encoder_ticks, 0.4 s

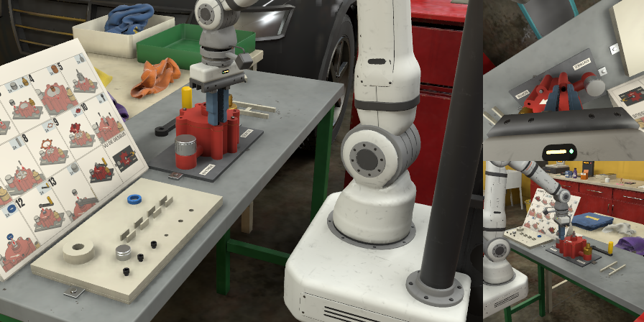R joints 11 2 127 0 51 -168, 416 -70 84, 0 0 -100, 39 92 0, 16. Torso joints 441. Camera -95 989 558, 35 -83 -44, -92 -40 1
2175,2070,3495,2048,2624,135,16,441

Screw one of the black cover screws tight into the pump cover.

2174,2070,3496,2047,2624,402,0,441
